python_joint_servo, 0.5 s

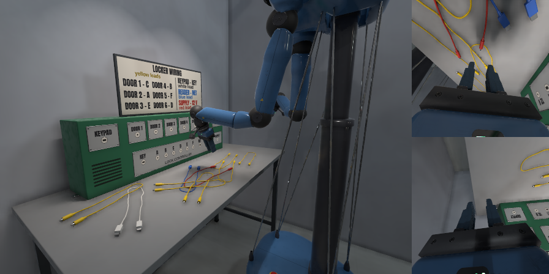R joints 56 -6 122 26 -102 -56, 350 -449 1002, 46 7 -88, -15 99 0, 28. L joints 6 6 94 21 -110 -112, 438 179 914, -14 -36 -92, 93 -37 0, 28. Torso joints 793. Base. Camera -133 1027 1157, 57 -80 -17, -81 -58 -2
right.servo_j([0.979, -0.105, 2.131, 0.446, -1.781, -0.977])
right.gripper.move(0.028)
left.servo_j([0.111, 0.102, 1.645, 0.373, -1.921, -1.962])
left.gripper.move(0.028)
torso.move(0.793)
base.move(0.000, 0.000, 0.000)

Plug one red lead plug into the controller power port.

right.servo_j([0.978, -0.103, 2.134, 0.447, -1.784, -0.975])
left.servo_j([0.110, 0.104, 1.648, 0.374, -1.924, -1.960])
torso.move(0.780)
